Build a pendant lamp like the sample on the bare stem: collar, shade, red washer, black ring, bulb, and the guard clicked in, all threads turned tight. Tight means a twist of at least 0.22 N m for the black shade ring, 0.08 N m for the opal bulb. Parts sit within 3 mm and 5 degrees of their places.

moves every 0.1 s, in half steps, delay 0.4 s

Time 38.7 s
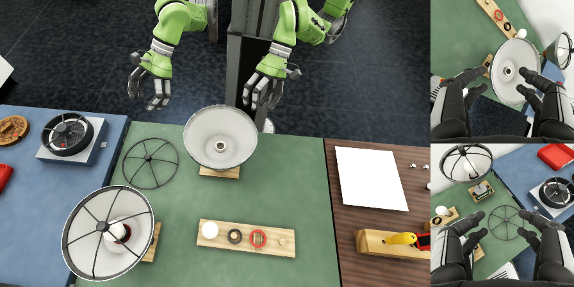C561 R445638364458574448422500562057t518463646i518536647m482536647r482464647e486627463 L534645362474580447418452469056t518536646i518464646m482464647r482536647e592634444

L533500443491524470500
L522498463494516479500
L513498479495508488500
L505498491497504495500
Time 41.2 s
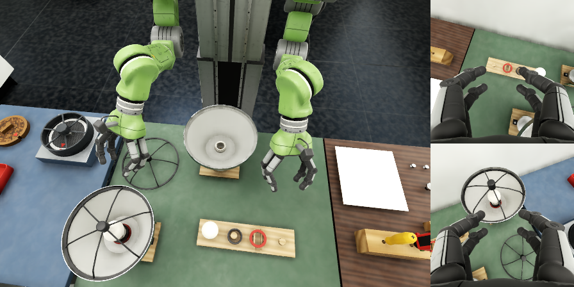C561 R436638313468574441412500548057t518463646i518536647m482536647r482464647e460627419 L545645303501581441401495490056t518536646i518464646m482464647r482536647e559632406

hold
hold
hold
L498514493504502499500t500502500i500498500m500498500r500502500
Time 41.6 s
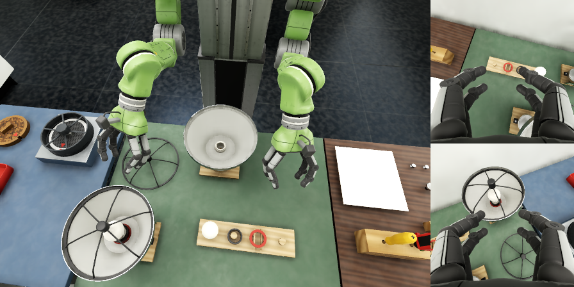C561 R436638313468574441412500548057t518463646i518536647m482536647r482464647e460627418 L545645303501581441401495490056t518536646i518464646m482464647r482536647e559632405

L493536477511504497500t500504500i500496500m500496500r500504500
L486558460518504497500
L480572450522506497500
L480582445524508497500
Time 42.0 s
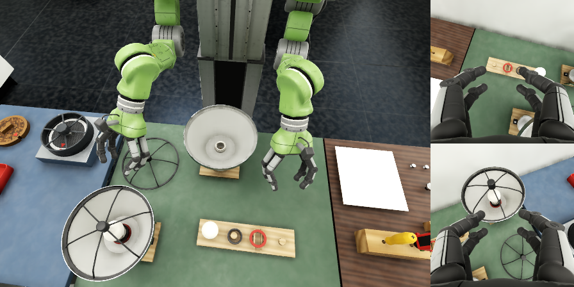C561 R436638313468574441412500548057t518463646i518536647m482536647r482464647e460627418 L545645303501581442401495490056t518536646i518464646m482464647r482536647e558632404

L480586445526510498500
L483590448528510498500
L484592453528510498500
L486596460528510498500
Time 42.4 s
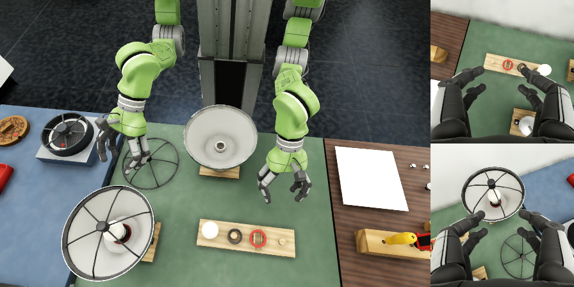C561 R436638313468574441412500548057t518463646i518536647m482536647r482464647e460627418 L541658294501589454400498494063t518540646i518461646m482461647r482539647e555633391

L486598464528510498500
L489596469528512498500
L491590474525510500500
L495574484521508500500
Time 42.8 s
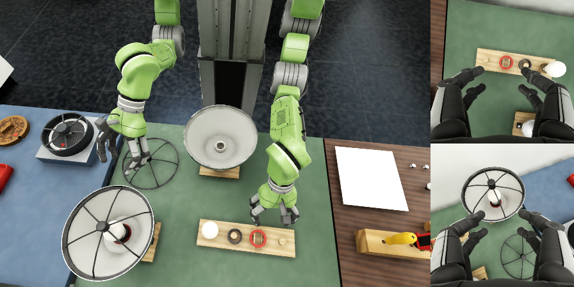C561 R436638313468574441412500548057t518463646i518536647m482536647r482464647e460627418 L537678284501596473400501501063t518540646i518461646m482461647r482540647e552632373

L497554491515506500500
L499532496508504501500
L498518499504502501500
hold
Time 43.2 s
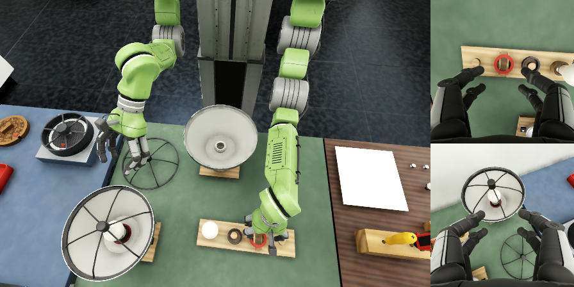C561 R436638313468574441412500548057t518463646i518536647m482536647r482464647e460627418 L535698278501600493400501508064t518540646i518461646m482461647r482540647e549629356

hold
L502498501
hold
hold
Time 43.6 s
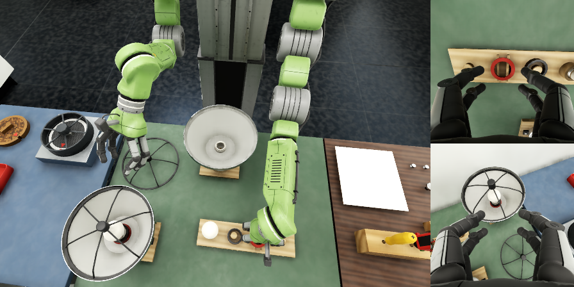C561 R436638313468574441412500548057t518463646i518536647m482536647r482464647e460627418 L534705277500600500401500511064t518540646i518461646m482461647r482540647e548628352

hold
L500514500
L500528500
L499532502502500501500
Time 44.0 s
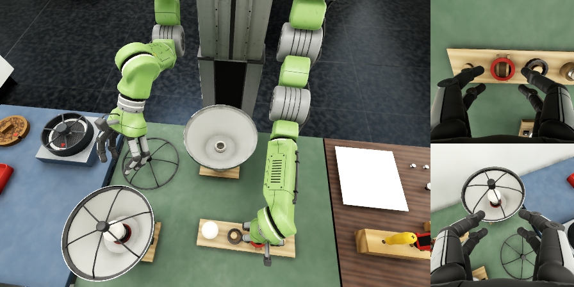C561 R436638313468574441412500548057t518463646i518536647m482536647r482464647e460627418 L535705277500600500401500511064t518540646i518461646m482461647r482540647e548628352

L499530502
L500526500
L499526502
L499520502
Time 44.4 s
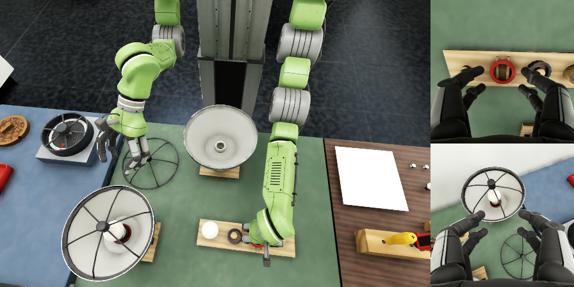C561 R436638313468574441412500548057t518463646i518536647m482536647r482464647e460627418 L535710277500600500401500511064t518540646i518461646m482461647r482540647e548628350

L501512503
L501506503
hold
hold
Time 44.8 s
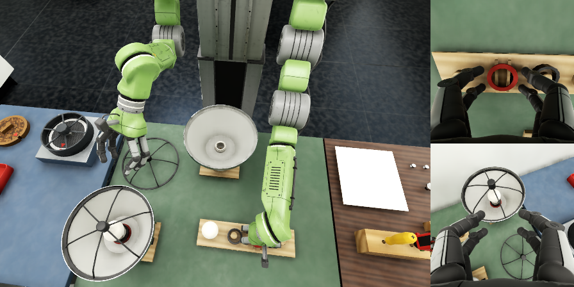C561 R436638313468574441412500548057t518463646i518536647m482536647r482464647e460627418 L534716276500600501401500511064t518540646i518461646m482461647r482540647e548628348

hold
Lm500499500
Lr500501500
hold
hold
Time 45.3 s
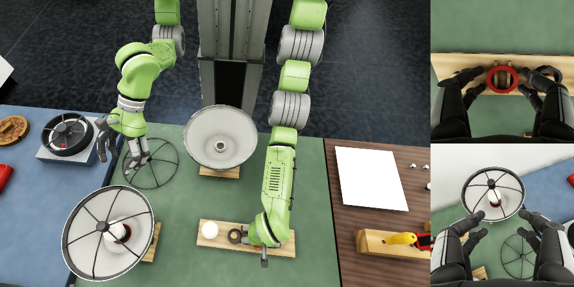C561 R436638313468574441412500548057t518463646i518536647m482536647r482464647e460627418 L534716276500600500401500511064t518540646i518460646m482460647r482539647e548628348

Lt500495500i500505500m500505500r500495500
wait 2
Lt500495500i500505500m500505500r500495500
Lt500495500i500505500m500505500r500495500
Li500505500m500505500r500495500
Lt500496500i500505500m500505500r500495500
Lt500496500i500505500m500505500r500495500
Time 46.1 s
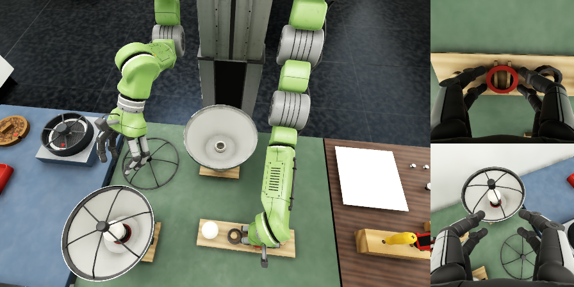C561 R436638313468574441412500548057t518463646i518536647m482536647r482464647e460627418 L534716276500600500401500511055t518535646i518464646m482464647r482536647e548628348

Lt500496500i500505500m500505500r500495500
Lt500501500i500499500m500500499r500495500
Lt500496499i500507498m500508498r500493498
Lt500490497i500515496m500515496r500485496
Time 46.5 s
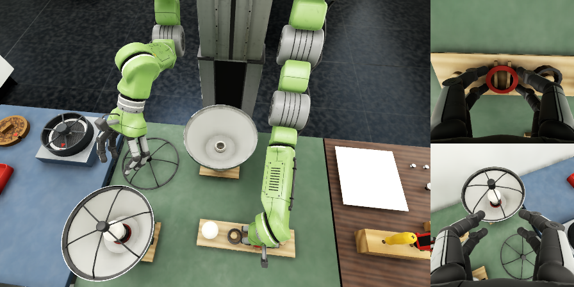C561 R436638313468574441412500548057t518463646i518536647m482536647r482464647e460627418 L534716276500600500401500511044t518530647i518470647m482468647r482532647e548628348

Lt500485496i500522494m500522494r500479494
Lm500520495
L501488503
L501466503i500519495
L498444506497500501500
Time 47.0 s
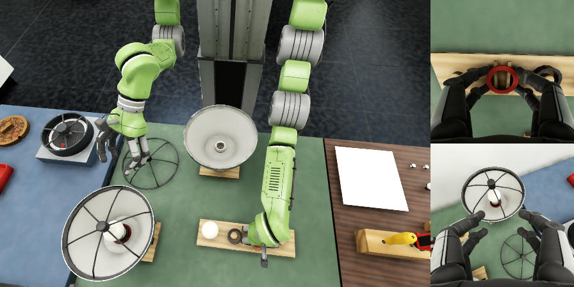C561 R436638313468574441412500548057t518463646i518536647m482536647r482464647e460627418 L534716276500600500401500511041t519528646i518472646m482471646r482530646e548628348

L496432513496500501500
L490420524494500500500
L487404534491500501500
L483392541489502503500
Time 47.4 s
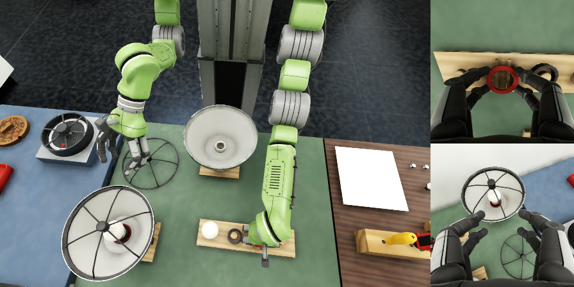C561 R436638313468574441412500548057t518463646i518536647m482536647r482464647e460627418 L534710276500600500401500511041t519528646i518472646m482471646r482530646e548629351

L482388544487502502500
L481388546489500503500
L478392550489500503500
L475396557490500505500
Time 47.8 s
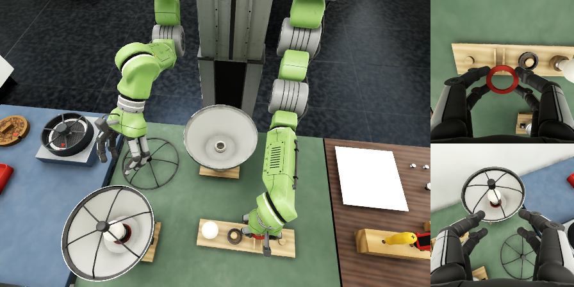C561 R436638313468574441412500548057t518463646i518536647m482536647r482464647e460627418 L532691283498600492401499511040t519528646i518472646m482471646r482530646e549629363

L472406569492500506500
L466420581494500504500
L459436594496500505500
L455452601
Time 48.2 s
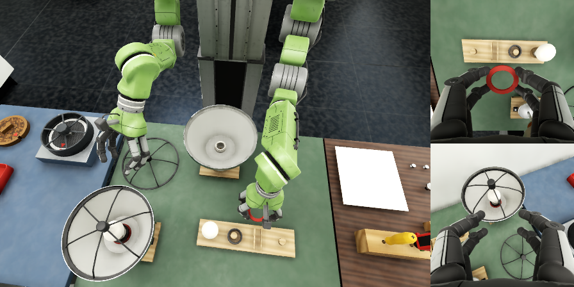C561 R436638313468574441412500548057t518463646i518536647m482536647r482464647e460627418 L527668293496598483401498512040t519528646i518472646m482471646r482530646e550627375

L453464607501502504500
L453476609505502504500
L452490611510500503500
L453506609513500500500
